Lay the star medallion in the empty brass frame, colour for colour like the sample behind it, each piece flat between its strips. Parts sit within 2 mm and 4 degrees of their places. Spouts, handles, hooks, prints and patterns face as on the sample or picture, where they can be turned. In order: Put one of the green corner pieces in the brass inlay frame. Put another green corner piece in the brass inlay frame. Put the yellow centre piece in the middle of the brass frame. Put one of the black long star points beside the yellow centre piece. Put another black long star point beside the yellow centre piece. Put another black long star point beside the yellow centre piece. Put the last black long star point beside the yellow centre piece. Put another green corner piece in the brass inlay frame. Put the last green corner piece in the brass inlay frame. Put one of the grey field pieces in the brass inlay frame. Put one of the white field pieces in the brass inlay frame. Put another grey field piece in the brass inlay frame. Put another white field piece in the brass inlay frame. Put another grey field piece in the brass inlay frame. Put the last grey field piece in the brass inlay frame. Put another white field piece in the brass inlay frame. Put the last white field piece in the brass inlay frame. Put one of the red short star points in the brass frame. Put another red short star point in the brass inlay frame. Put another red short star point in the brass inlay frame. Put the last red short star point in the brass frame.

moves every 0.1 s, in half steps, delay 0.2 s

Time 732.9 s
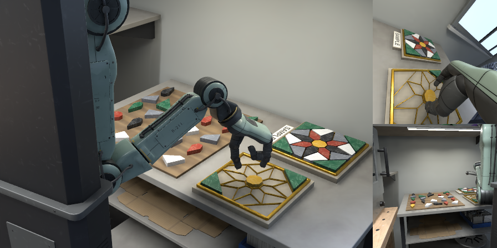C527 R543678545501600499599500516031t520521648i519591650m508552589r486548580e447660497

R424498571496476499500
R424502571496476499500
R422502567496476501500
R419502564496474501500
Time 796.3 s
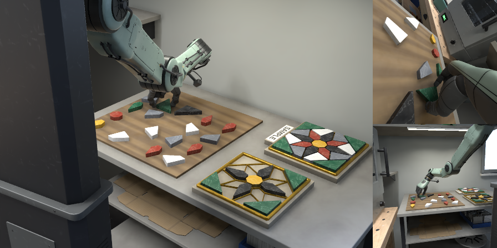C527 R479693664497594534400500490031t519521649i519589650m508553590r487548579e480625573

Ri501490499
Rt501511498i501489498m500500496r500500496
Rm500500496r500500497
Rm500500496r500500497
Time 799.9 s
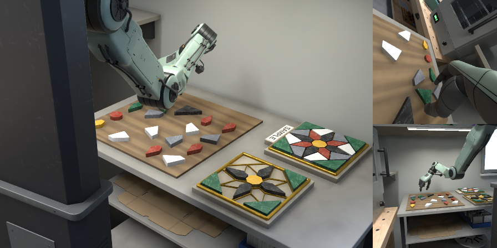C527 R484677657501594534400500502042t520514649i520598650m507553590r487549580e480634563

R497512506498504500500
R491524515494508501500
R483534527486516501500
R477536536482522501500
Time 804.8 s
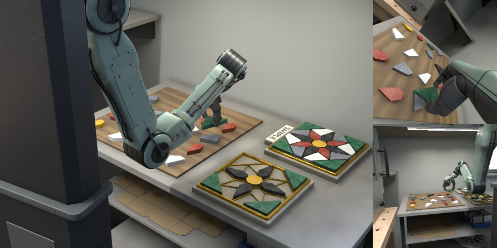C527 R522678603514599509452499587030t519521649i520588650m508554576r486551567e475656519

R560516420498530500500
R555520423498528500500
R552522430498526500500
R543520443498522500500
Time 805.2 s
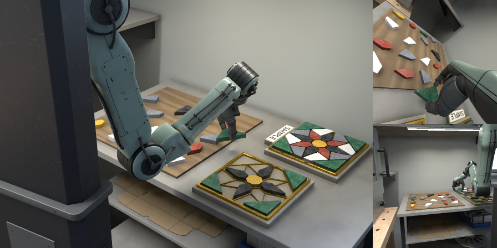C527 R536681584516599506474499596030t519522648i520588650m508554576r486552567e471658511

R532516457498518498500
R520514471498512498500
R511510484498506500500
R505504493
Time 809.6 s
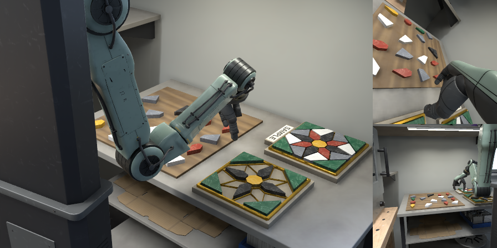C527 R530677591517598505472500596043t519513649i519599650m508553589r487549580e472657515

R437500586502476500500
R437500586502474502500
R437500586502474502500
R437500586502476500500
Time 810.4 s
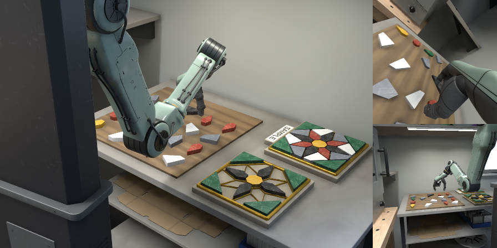C527 R502677629514598510438501578043t519513649i519599650m508553589r487549580e475652535

R439500586502476500500
R439504586502474500500
R437506586502474500500
R437514586502476502500
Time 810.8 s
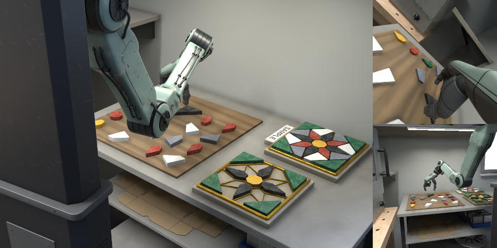C527 R488677648512598512424501565043t519513649i519599650m508553589r487549580e475645550

R439522584502476502500
R447526576502478500500
R453526566504482501500
R459524557504484501500
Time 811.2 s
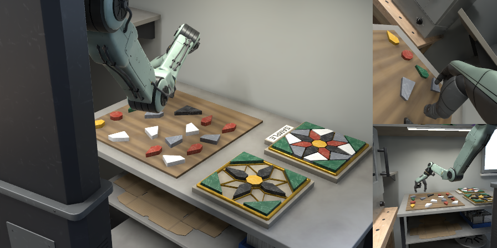C527 R474681667509599514413501550043t519513649i519599650m508553589r487549580e473634566

R467524547502486500500
R477520534502490500500
R488514520502494500500
R496508509
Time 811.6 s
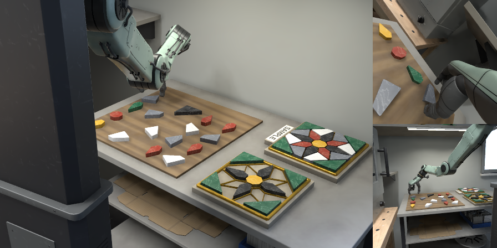C527 R466686677507599515409500540043t519513649i519599650m508553589r487549580e472623577

hold
R500500500
hold
hold
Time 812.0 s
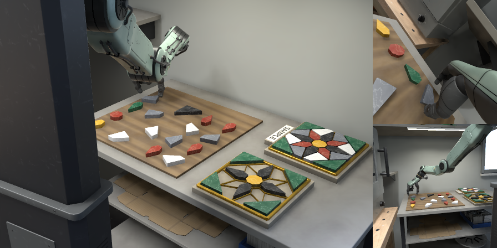C527 R465687678507598516408500539043t519513649i519599650m508553589r487549580e472621579

R500514500t500501500i500499500
R500526500t500505500i500495500
R500526500
R500518500t500505500i500495500
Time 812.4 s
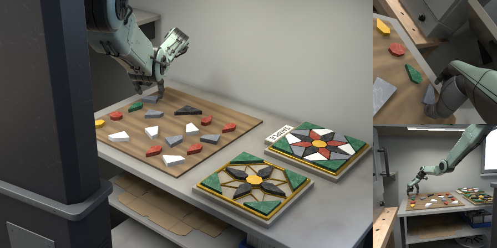C527 R465691678507598516408500539042t519514649i519597650m508553589r487549580e472621579

R500510498t500504500i500495500
Rt500504500i500495500
Rt500504500i500495500
R502500500t501501500i501499500
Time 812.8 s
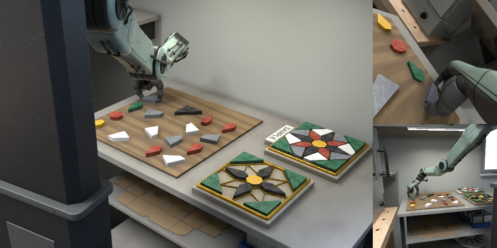C527 R465693678507598516408500539034t519519649i519591650m508553589r487549580e472620580

Rt501504500i501495500m500500499r500500499
Rt501508499i501491499m500500496r500500496
Rt501510499i501490499
Rt501511498i501489498m500500496r500500496
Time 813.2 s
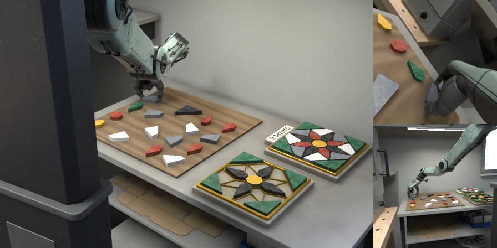C527 R466693678507598516408500539032t519520649i520590650m508553588r487549578e472620580

Rm500500496r500500497
Rt500511499m500500496r500500497
R498498500m500500496r500501497
R498486500
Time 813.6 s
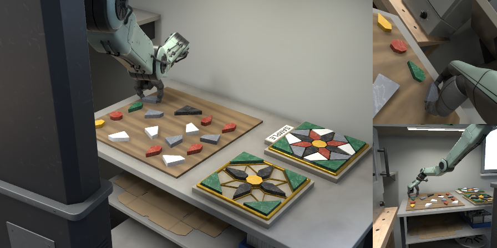C527 R466693678507598516408500539031t520520648i519589650m508553582r487549574e472620580

R500472500m500500496r500501497
R505456497
R510446488500504500500m500500497r500501497
R521452475500510500500m500501498
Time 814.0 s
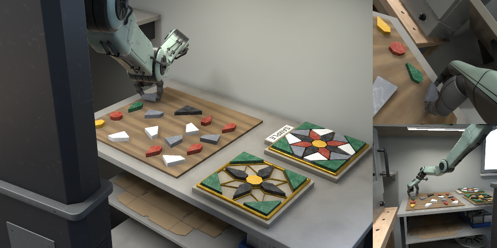C527 R466687678507598516408500540031t519520649i519589650m508553578r487550570e472622578

R530464461500514500500
R541476445500520500500r500501499
R551486432500524502500
R558494428498528502500
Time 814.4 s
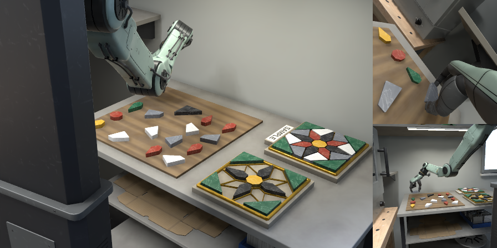C527 R472679670509598516413500549032t519520649i519589650m508554576r487551568e473632568

R563498424498530500500
R564500420498530500500
R564502418498530500500
R564502420498530500500
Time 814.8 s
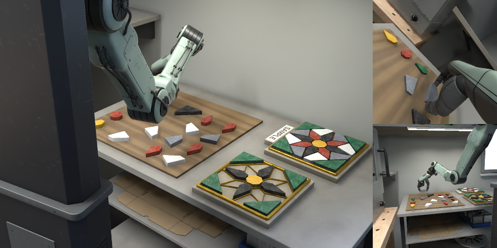C527 R487678651512598513428499569032t519520649i519589650m508554576r486552568e474644552

R564502420498530500500
R564502420498530500500
R564502420498530500500
R564502420498530500500
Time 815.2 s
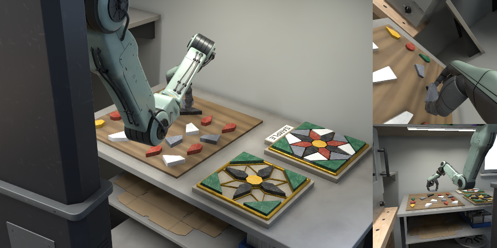C527 R500678635514598511443499582032t519520649i519589650m508554576r486552568e474651537

R564502420498530500500
R564502420498530500500
R566502421498530498500
R566502421498530498500
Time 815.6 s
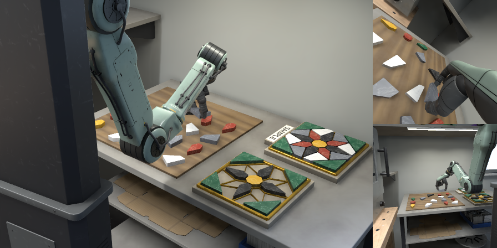C527 R514678617515599507463499593032t519520649i519589650m508554576r486552568e472655525

R566502421498530500500
R564502420498530500500
R564502420498532500500
R566500421498532498500
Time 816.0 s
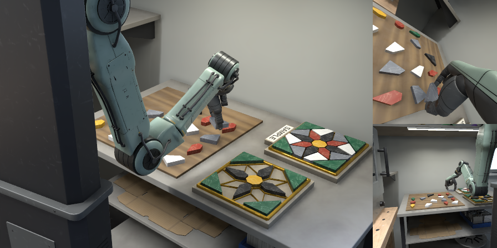C527 R529678597517599503488499599032t519520649i519589650m508554576r486552568e470657516

R566502421498530498500
R566502419498530500500
R566504421498530500500
R566508421498530500500
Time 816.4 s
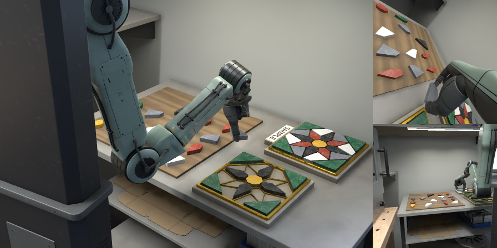C527 R542678582517599499509499600032t519520649i519589650m508554576r486552568e469658511

R566514421498530500500
R563518422498530498500
R558520428498528498500
R550522438498524500500
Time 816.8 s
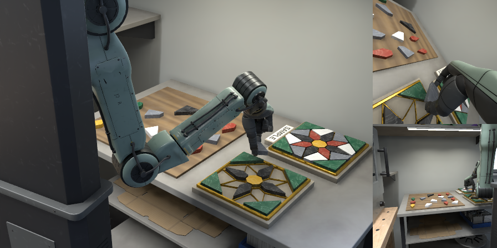C527 R557681562516599495534499594032t519520649i519589650m508554576r486552568e469659507

R542520451498518500500
R531516465498514498500
R518510479498508498500
R508506489498504500500
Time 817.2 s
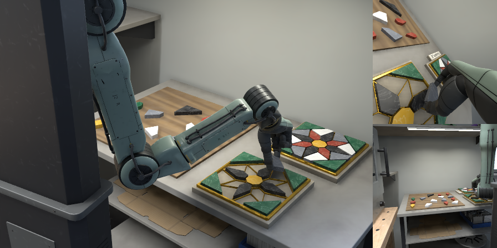C527 R565685552515599493546500589032t519520649i519589650m508554576r486552568e470658506

R505502497
hold
R500500500500500498500
hold
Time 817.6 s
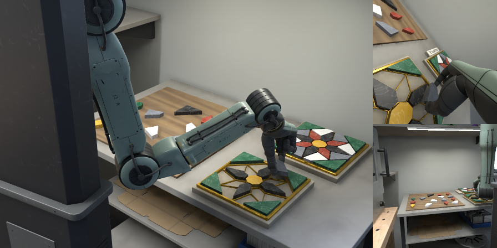C527 R566686551515599492547500588032t519520649i519589650m508554576r486552568e471658506

hold
hold
R500504500
R500510502
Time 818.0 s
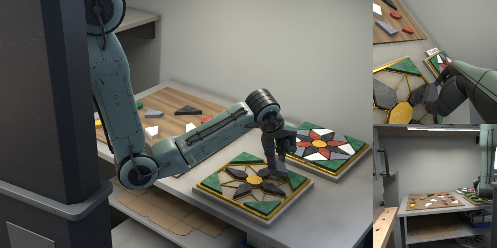C527 R566686551516598492547500588032t519520649i519589650m508554576r486552568e470659505

R500514502
R500514500
R500510500
R498506500
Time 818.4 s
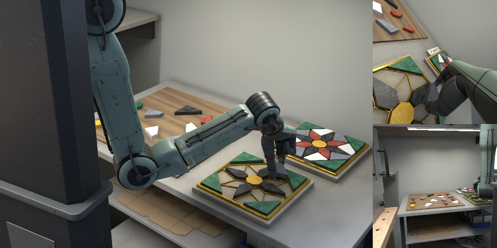C527 R566689551516598492547500589032t519520649i519589650m508554576r486552568e469659505

R498504500
hold
hold
Rt500509499i501492499
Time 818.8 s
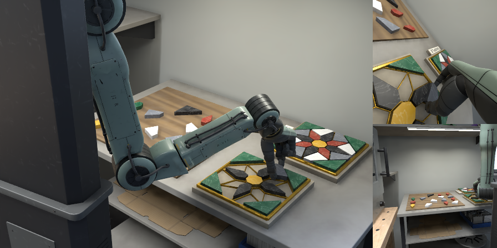C527 R566690551516598492547500588032t519520649i519589650m508554576r486552568e469659505

Rt500503500i500497500
Rt500499500i500501500
hold
Rt500499500i500501500
Rt500499500
Rt500497500i500503500
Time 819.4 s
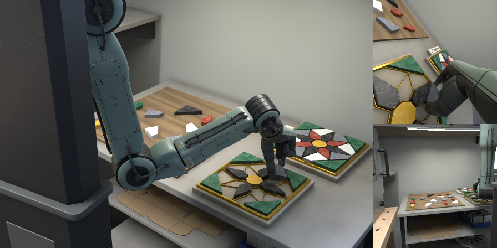C527 R566690551516598492547500588034t519519649i519591650m508554576r486552568e469659505

Rt500495500i500505500m500499504r500499503
Rt500497500i500505500m500499508r500497507
Rm500498509r500497508
Rm500500507r500498508
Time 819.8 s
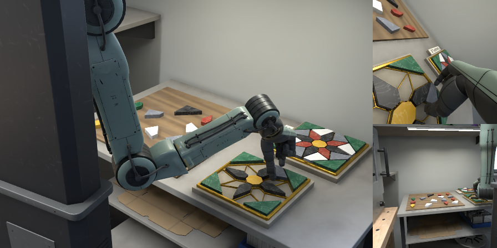C527 R566690551516598492547500588040t519515649i519596650m508553580r487550571e469659505

Rm500500505
R500498500m500501504r500500503
R500490500
R500484500r500500501
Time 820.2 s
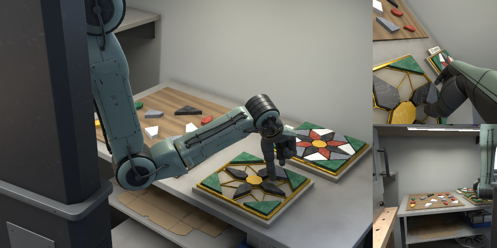C527 R566689551516598492547500588040t519515649i519597650m508552589r487548579e469659505

R500478500
R500472500
R500468500
R502470500
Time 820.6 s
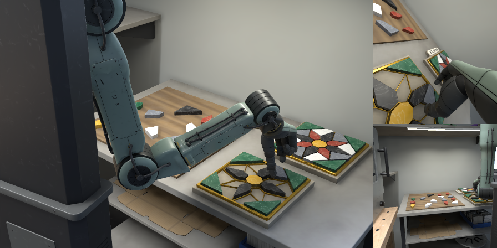C527 R566684551516598492547500588041t519515649i519597650m508553589r487548579e470659506

R500480500
R500494500
hold
hold
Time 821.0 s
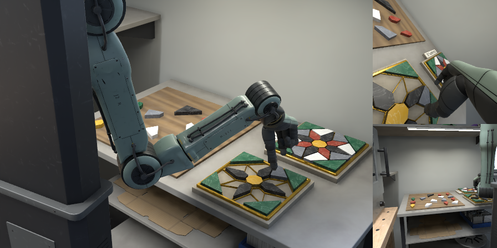C527 R566680551516598492547500588041t519515649i519597650m508553589r487548579e472658506

B499500500
B491500500
B478500500
B466500500
B461500501
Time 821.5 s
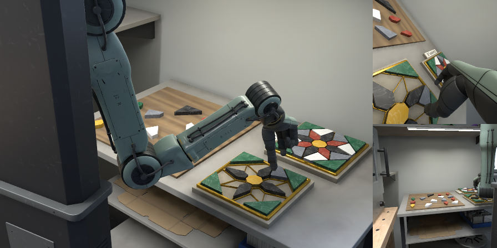C527 R565681550515598492547500588041t519515649i519597650m508553589r487548579e470658502

B463500501
B475500501
B490500500
hold
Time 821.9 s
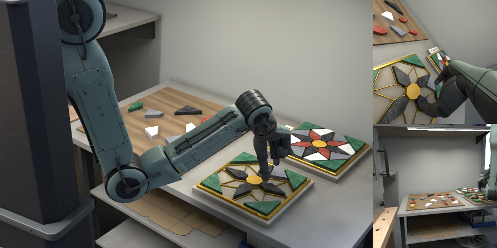C527 R557680534516598493546499589041t519515649i519597650m508553589r487548579e463658489

hold
hold
hold
hold
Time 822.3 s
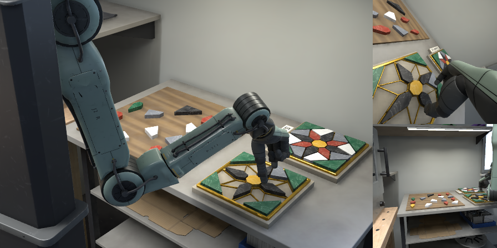C527 R557681535515598492546500589041t519515649i519597650m508553589r487548579e463658489

hold
hold
hold
hold
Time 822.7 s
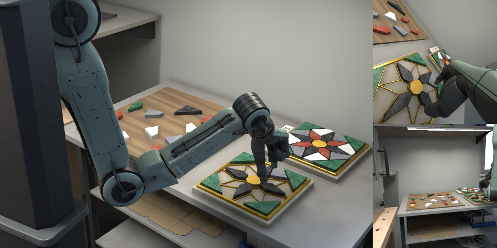C527 R557680534516598492546500589041t519515649i519597650m508553589r487548579e463658489

R498496498t500498500i500502500
R500492502
R499488506500498500500
R493486513500496500500
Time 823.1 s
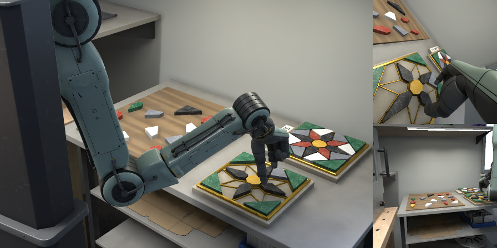C527 R557680534516598492547500589042t519514649i519598650m508553589r487548579e463658489

R480488529498490498500
R469490547498484498500
R457494567498476498500
R451496578499472496500
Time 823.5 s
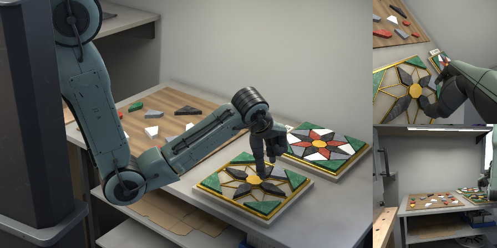C527 R553677540517598492540500592043t519513649i519598650m508553589r487548579e463658490

R450498582499472496500
R448500584501470496500
R448500584501470496500
R448500582501470496500
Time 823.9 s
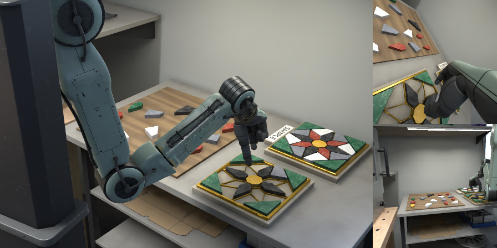C527 R543677556522597495522501598043t519513649i519598650m508553589r487548579e461658493

R448500582501470496500
R448500584503470496500
R450500582503472496500
R450500582503472496500
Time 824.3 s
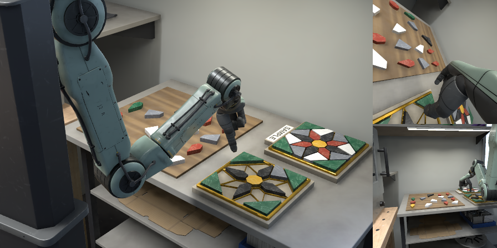C527 R532677575526597500499501600043t519513649i519598650m508553589r487548579e462657498

R450504582503470496500
R448508582503470496500
R448514582503470496500
R450522580503472496500
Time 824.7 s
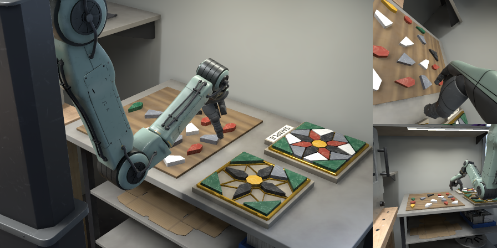C527 R520677593528596506477501597043t519513649i519598650m508553589r487548579e463656505

R453528577503474496500
R458530570503476496500
R465528556505478497500
R473524544504484499500
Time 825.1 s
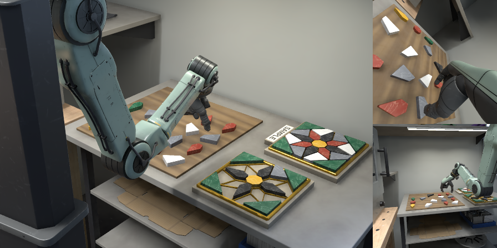C527 R510682611529595513457501590043t519513649i519598650m508553589r487548579e464654513

R482518529502490500500
R491512515502494500500
R497506506
R500502502
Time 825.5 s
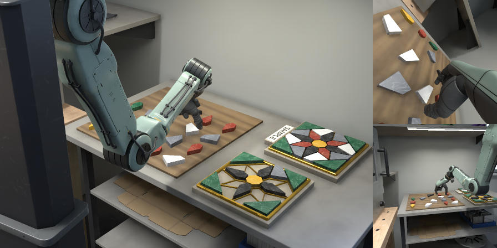C527 R504687620529594518447500585043t519513649i519598650m508553589r487548579e464653516

R500500500
hold
hold
R500514498t500502500i500498500
R500526498t500505500i500495500
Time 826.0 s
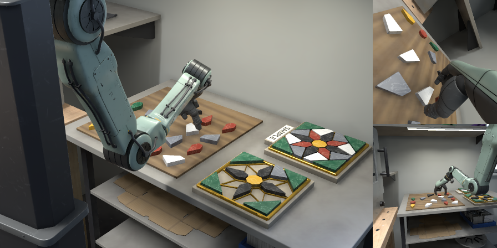C527 R504688620529594518447500585043t519513649i519598650m508553589r487548579e464653516

R500526498
R500520500500500498500t500504500i500495500
R500512500t500504500i500495500
Rt500504500i500495500
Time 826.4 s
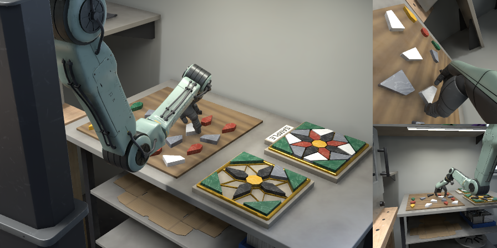C527 R504693620529594518447500585036t519518649i519594650m508553589r487548579e463653515

Rt500504500i500495500
Rt501501500i501498500
Rt501505499i501495499m500500499r500500499
Rt501509499i501491499m500500496r500500496
Rt501510498i501490498
Rt500511499i501489499m500500496r500500496
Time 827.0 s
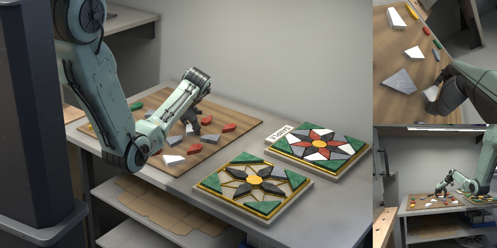C527 R504693620529594518447500585032t519520649i520590650m508553588r487548578e463653515

Rm500500496r500500497
Rm500500496r500500497
R500496500m500500496r500501497
R500486500m500500496r500501497
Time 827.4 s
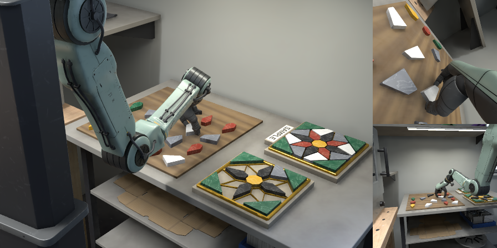C527 R504693620529594518447500585031t519521649i520589650m508553583r487548574e463653515

R500472500
R503456494t501511498m500500497r500501497
R505448487
R510450467500498502500m500501497r500501498
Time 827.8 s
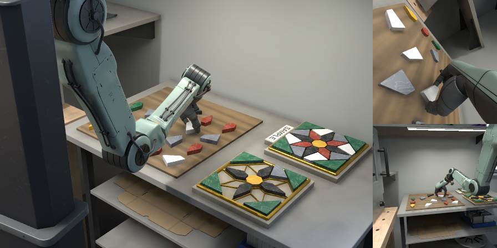C527 R504688620530594519447500585031t519521649i520589650m508553578r487549570e464653515

R516462446
R524476427500496500500i501489498r500502499
R528486414
R530496408498496500500
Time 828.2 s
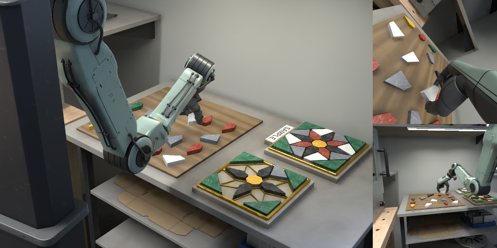C527 R507679611529594519446499584031t519521649i520589650m508554576r487550568e464654511

R530500408498496500500
R529502410498496502500
R529502410498496502500
R530504408498496500500
